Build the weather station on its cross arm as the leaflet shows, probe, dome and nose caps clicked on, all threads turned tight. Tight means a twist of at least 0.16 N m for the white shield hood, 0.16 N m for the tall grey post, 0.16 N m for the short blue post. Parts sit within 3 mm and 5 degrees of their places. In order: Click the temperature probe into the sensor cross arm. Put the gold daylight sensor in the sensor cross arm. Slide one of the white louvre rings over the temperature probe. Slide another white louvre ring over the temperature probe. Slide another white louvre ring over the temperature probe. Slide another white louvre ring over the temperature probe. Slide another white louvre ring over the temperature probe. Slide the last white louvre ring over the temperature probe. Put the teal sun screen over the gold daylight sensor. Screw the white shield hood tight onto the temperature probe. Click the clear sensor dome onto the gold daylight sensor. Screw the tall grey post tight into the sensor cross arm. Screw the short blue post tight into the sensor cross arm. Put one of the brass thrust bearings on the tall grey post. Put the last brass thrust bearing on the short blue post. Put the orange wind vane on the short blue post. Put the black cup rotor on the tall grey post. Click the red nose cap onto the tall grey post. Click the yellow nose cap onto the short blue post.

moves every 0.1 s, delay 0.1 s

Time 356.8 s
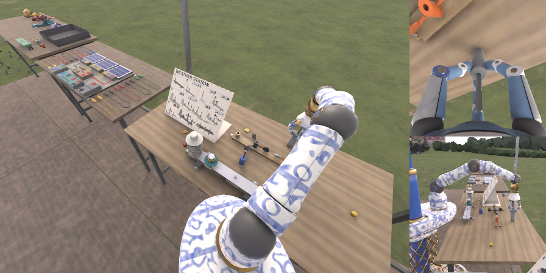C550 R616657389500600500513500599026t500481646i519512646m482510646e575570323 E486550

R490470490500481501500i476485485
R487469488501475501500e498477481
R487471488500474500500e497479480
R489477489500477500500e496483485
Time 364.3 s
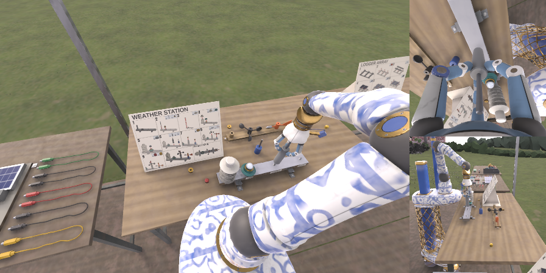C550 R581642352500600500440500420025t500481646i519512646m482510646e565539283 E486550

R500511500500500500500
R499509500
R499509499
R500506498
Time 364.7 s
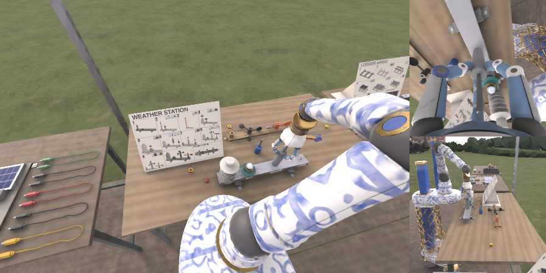C550 R581647352500600500440500420025t500481646i519512646m482510646e567541285 E486550

hold
Ri476483484m524487486
hold
R500499500
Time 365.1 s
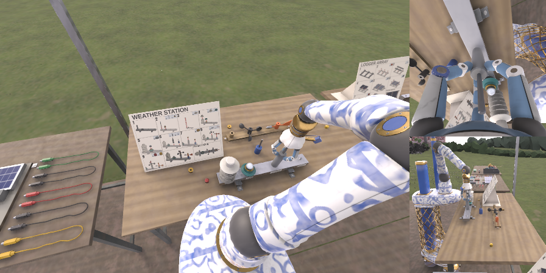C550 R581647352500600500440500420025t500481646i519511646m482511646e568541284 E486550

hold
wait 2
R500500500
R500501500
R500502500
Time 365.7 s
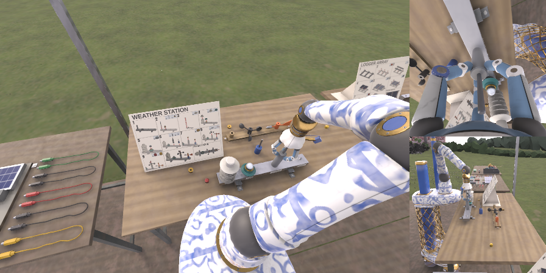C550 R581648352500600500440500420025t500481646i519511646m482511646e568541285 E486550

hold
R500499499i477486486m526486484
R500499499
hold
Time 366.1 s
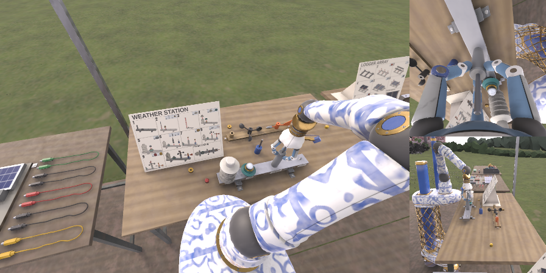C550 R581648352500600500440500420026t500480646i518511645m481509646e568541285 E486550

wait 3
R501499497499512500500
R501499497499524500500
R501499497499537500500
R501499497499547500500
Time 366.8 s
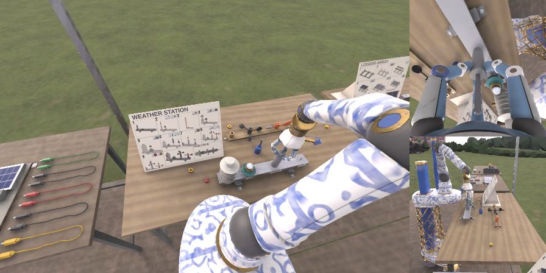C551 R581648352500600500423500437026t500480646i518511645m481509646e565540287 E486550

R501500498499552500500
R501500498499553500500
R501499497499553500500
R500500497499552500500
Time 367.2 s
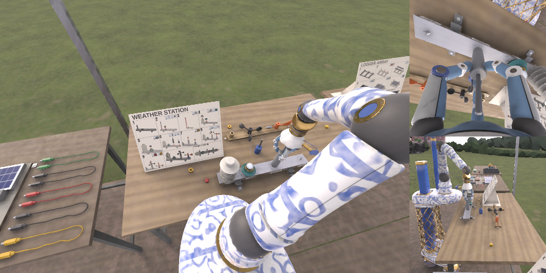C550 R581648352500600500400500508026t500480646i518511646m481510646e559538290 E486550

R500500498500552500500t500520490i477484485m526487484e492497504
R501500498500553500500
R501500498499553500500
R500500498499552500500
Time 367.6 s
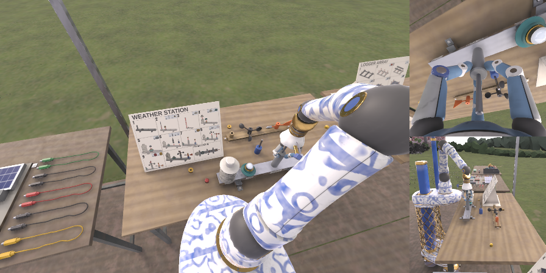C550 R581648352500600501435500576025t500481646i519511646m482511646e555536293 E486550

R500500498499552500500
R500500498499553500500
R501500499500553500500t500518490i475486484m524484484
R501500499500553500500
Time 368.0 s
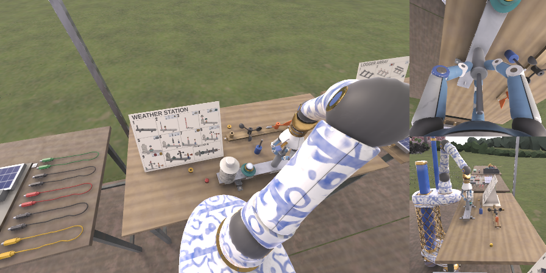C550 R581648352500600500507500600025t500481646i520510646m483512646e551536295 E486550

R501500499499552500500e496500503
R501500499499552500500i473488484m522484485
R501500499500552500500
R501500499500552500500
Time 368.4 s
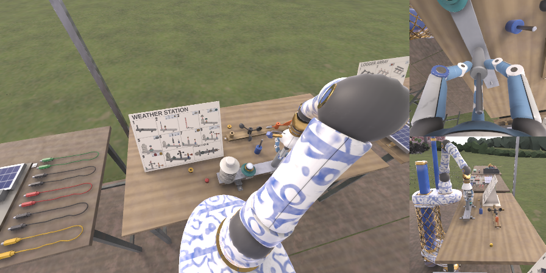C550 R581648352500600500576500566026t500480646i521509646m484511645e549535297 E486550

R501500499499553500500
R502500499499552499500t500520490i471489484m521484486
R502500499500552499500
R502500498500552499500
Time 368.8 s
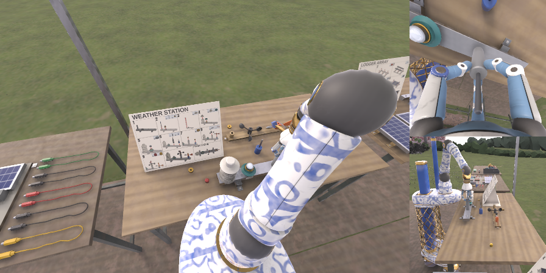C550 R581648352500600500600500494026t500479646i520509645m483510645e546535299 E486550

R502500498499553500500e497500503
R502500498499553500500
R503500498500552499500t501521490i473490485m522486486
R502500498500552499500
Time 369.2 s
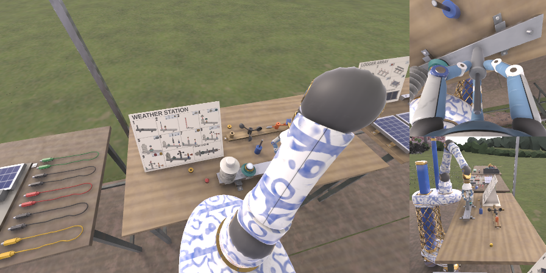C550 R580648352500600500566500425026t500479646i518510645m482508646e544535301 E486550

R502500497499552500500t501522489i476489485m524488485
R502500497499552500500
R502500497499552499500t501522489m526490485
R502500497499551499500i478487486m527490485e496500503
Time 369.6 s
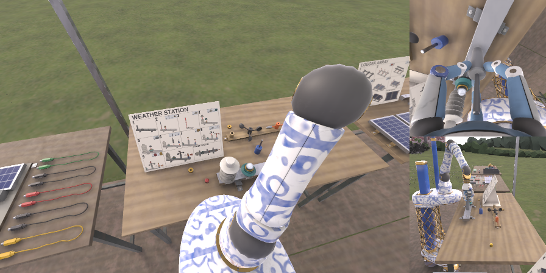C551 R581648352500600500494500400026t500479646i516511645m480507646e541536303 E486550

R502500497499542499500
R502500497499533500500i479486486m527491485e489502508
R502501497499528500500e474506520
R502500497499524499500
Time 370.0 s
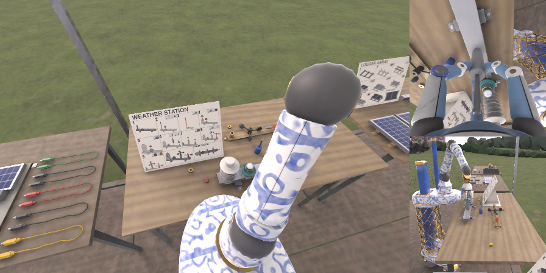C550 R580648352499600500439500420026t500479646i515512645m479507646e535537307 E486550

R502499497499514498500i480484486m529490484
R502499497500505499500
hold
hold
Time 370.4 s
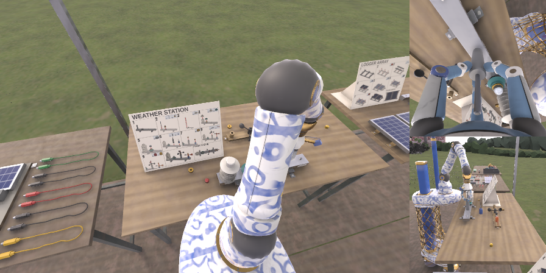C551 R580648352500600501426500432026t500480646i516512645m480508646e529538311 E486550

R500499499500500500500
Ri480483486m529491485
hold
hold
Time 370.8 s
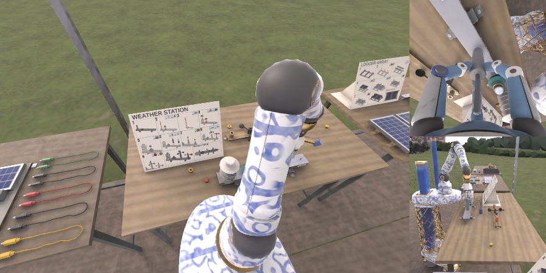C550 R580648352499600501426500433026t500480646i517511645m480509646e529538311 E486550

R500499500500500500500
hold
hold
Ri478483485
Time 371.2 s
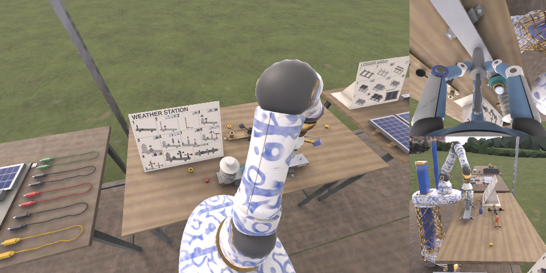C550 R580648353499600501426500433026t500480646i518511646m482510646e529538311 E486550

hold
hold
hold
Ri476485484m525488485
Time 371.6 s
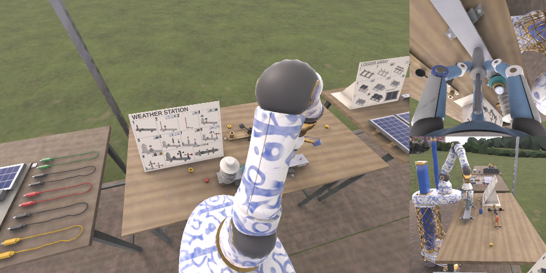C550 R580648353499600501426500433026t500480646i519510646m482511646e529538311 E486550

hold
R501500499t500511496i487492494m514494494
R502500497499499499500t500499500i500499500m501500500
R503499496499497499500i501500500m499500500
R503500497499495500500t500499500i502501500m500501500
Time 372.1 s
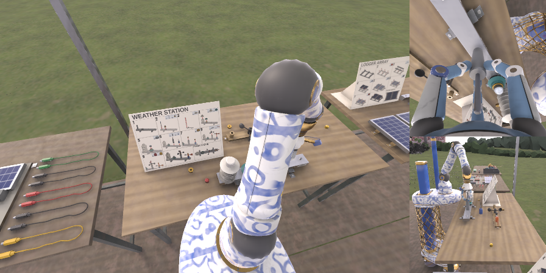C550 R581648352500600500427500431029t500478646i519510646m479511647e529538311 E486550

R502500498500489500500t500499499i503501500m501501499e497502504
R501500499500480500500t500498500i503502500m501501499
R500501499499468500500t500494500i505503500m498503499
R500500499500457500500t500494500i504503500m497504499
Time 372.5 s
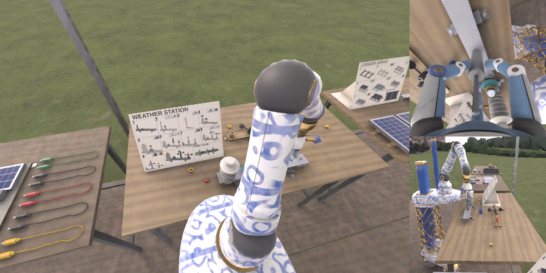C550 R581648352500600500451500413036t500475646i522512646m476513647e530538311 E486550

R500500500500450500500i503503501
R500500500500448500500t500498500m499501500
R500500501500447501500
R499500500500448501500
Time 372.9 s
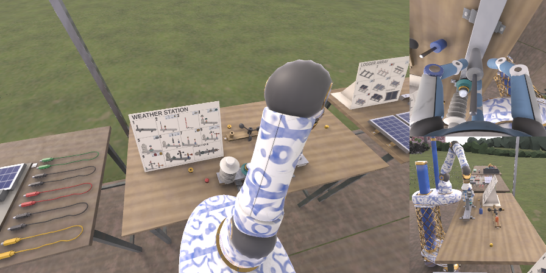C550 R581648352500600500526500403043t500471646i525515647m474515646e534537308 E486550

R499499500500448500500i501500500
R500499500500448500500
R500500500500448500500
R500500500500448500500
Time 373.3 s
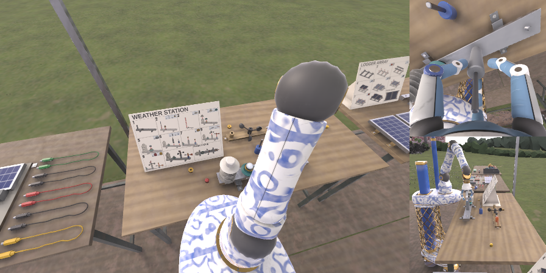C550 R581648352500600500587500451044t500471646i526515647m474515646e537536305 E486550

R500500500500448501500
R500500500500448501500
R500500500500448500500
R500500500500447500500
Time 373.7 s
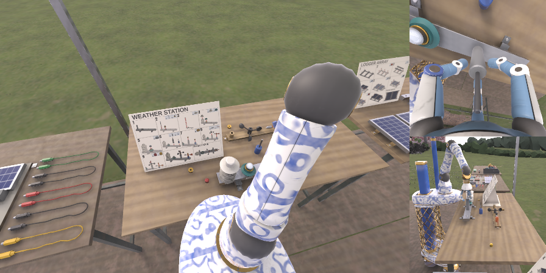C550 R581648352500600500596500527044t500471646i526515647m474515646e540535303 E486550

R500500500500447500500
R500500500500448500500
R500500500500448500500
R500500500500448500500
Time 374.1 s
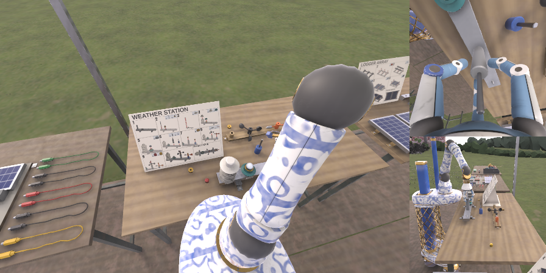C550 R581648352500600501548499588044t500471646i526515647m474515646e543535301 E486550

R500500500500448500500
R500500500499448500500
R500499500499448500500
R500499500500448501500
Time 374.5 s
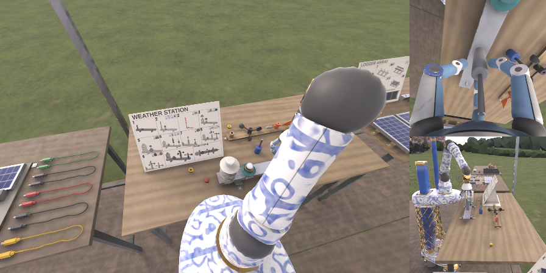C550 R581648352501600500471500596044t500471646i526515647m474515646e545535300 E486550

R500500500500448501500
R500500500500447500500
R500500500501447500500
R499500500501448500500
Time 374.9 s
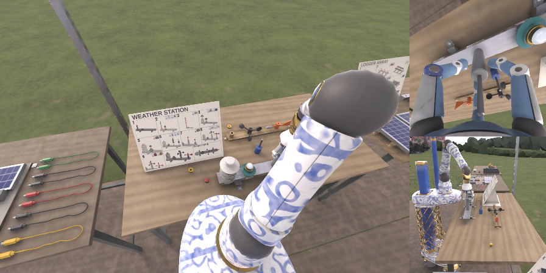C550 R581648352500600500411500546044t500471646i526515647m474515646e548535298 E486550

R499500500500448500500e509501493
R500500500500448500500
R501499500500448500500
R500499500501448500500
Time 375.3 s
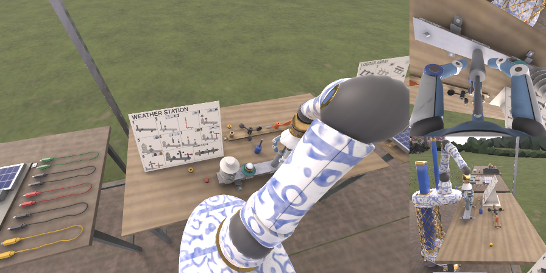C550 R581648352500600500405500470044t500471646i526515647m474515646e552536295 E486550

R499500500501448500500
R500500500500448500500
R500500500500453500500e523506487
R499501500500461501500e542513475
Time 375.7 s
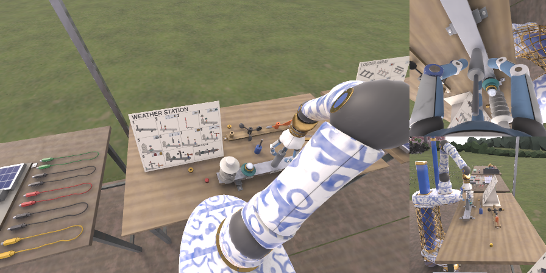C550 R581648352500600499452500412044t500471646i526515647m474515646e558537291 E486550

R500500499501468501500e553522469
R499498501501471501500e558532468
R499498501501472500500e561544470
R500499501501475500500e560555474
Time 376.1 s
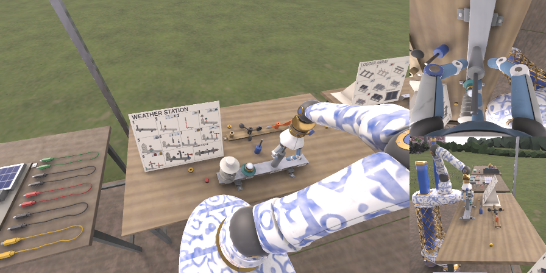C550 R581648351500600499497499400044t500471646i526515647m474515646e582550278 E486550

R501499501501485500500e539541485
hold
hold
hold
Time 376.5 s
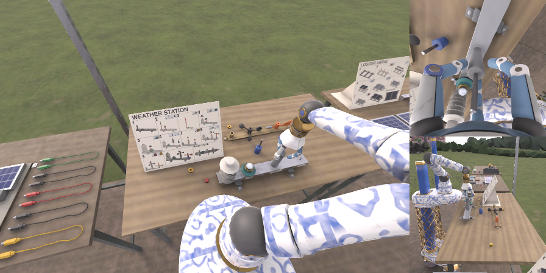C550 R581648352500600500510500401044t500471646i526515647m474515646e592561275 E486550

Rt500502501i497499500m501499501
R499500500500501500500t500504501i495498500m503498501
R499500500500502500500t500504500m504498500
R500500500t500506500i495497500m505497500
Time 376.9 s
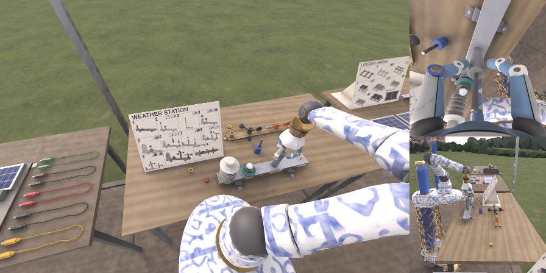C550 R581648352500600500509500400037t500474647i522513647m476514647e591561275 E486550

R500500500500501500500t500506500i495497500m505497500
R500500500500502500500t500500499m505497500
R500500500500503500500t500499499i495497500m505497500
R500500499500505500500i499499500m503498500
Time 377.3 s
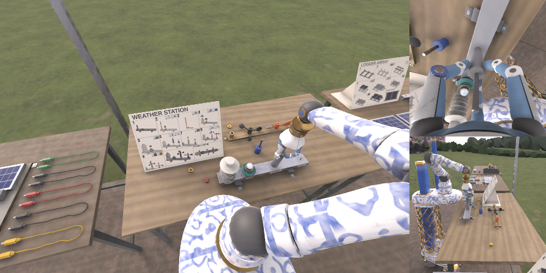C550 R581648352500600500506500400030t500475647i518511647m481511647e591560275 E486550

R500500500500513501500t500511497i491495495m510494495
R500500500500524501500t500520493i481490489m519489489
R500500500499537500500t500525489i474486483m525484482
R500499500499548500500t500523489
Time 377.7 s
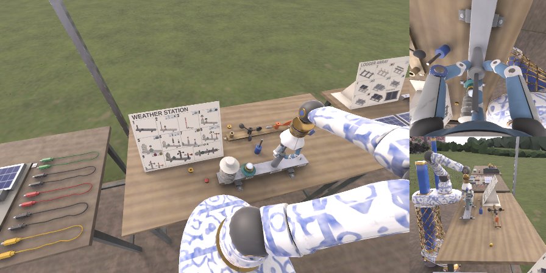C550 R581648352500600500471500404025t500478646i517509646m483511647e588556276 E486550

R500499500499553500500t500522489e483483506
R501499499499554500500m524483483
R501499499499554500500
R501499499499554500500
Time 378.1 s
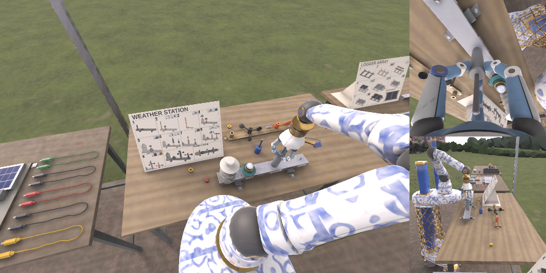C550 R581648352500600500411500455025t500478646i516510646m483512647e580549279 E486550

R501499499499553501500
R501499499500553501500e483488508
R501500499499554500500
R502500499499554500500t500520490m524481482
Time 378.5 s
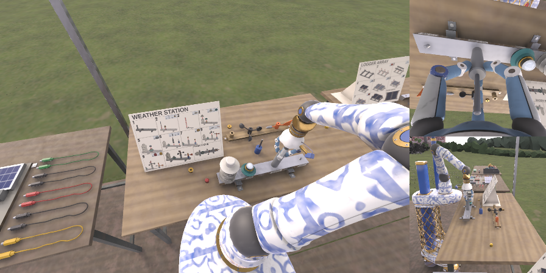C550 R580648352500600500406500533025t500479646i516511646m483512647e572543283 E486550

R502499499499554500500
R502499498499554500500e485493508
R502500498499554501500
R502500498499554501500
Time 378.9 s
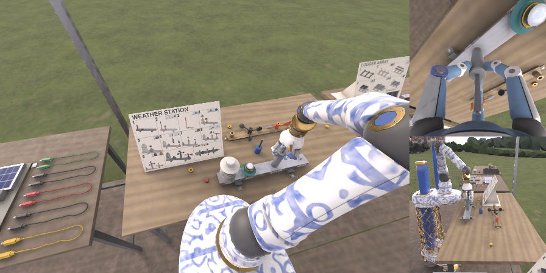C551 R581648352500600500460500592025t500479646i517511646m483512646e565539287 E486550

R502500498499554500500
R502500498499554500500e488496506
R501500497499553500500
R501500497499553500500m523479483
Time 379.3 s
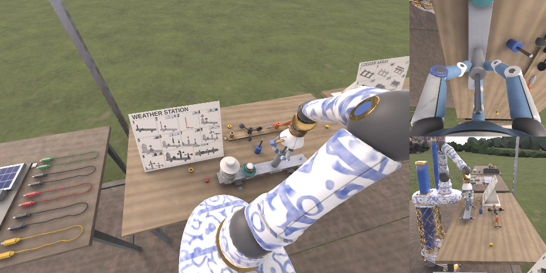C550 R581648352500600500539500592025t500479646i517510646m484512646e559537290 E486550

R501500497499554500500
R501500497499554500500e493498505
R501500497499554500500
R501500497500554500500i473485482m522479483
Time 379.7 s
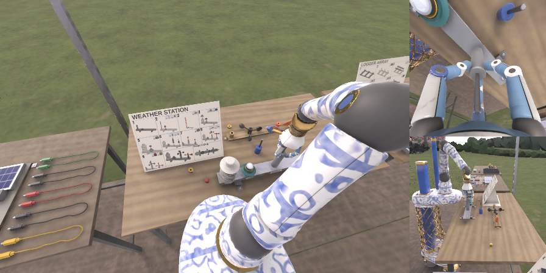C550 R581648352500600500594500535025t500478646i518509646m484512646e555536293 E486550

R500500497500554500500
R500500497499554500500
R500500497499553500500e495499504
R500500498499553500500t500521490i474487483
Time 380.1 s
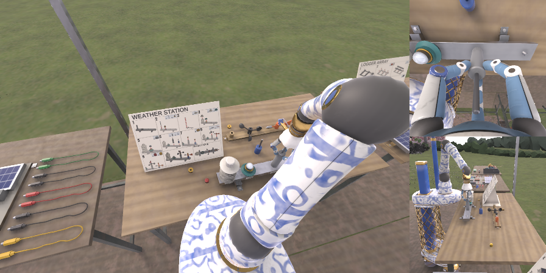C551 R581648352500600500590500456025t500477646i517509646m484511646e551536295 E486550

R500500498499554500500
R500501498499554500500
R500501498500554500500
R500500499500554500500
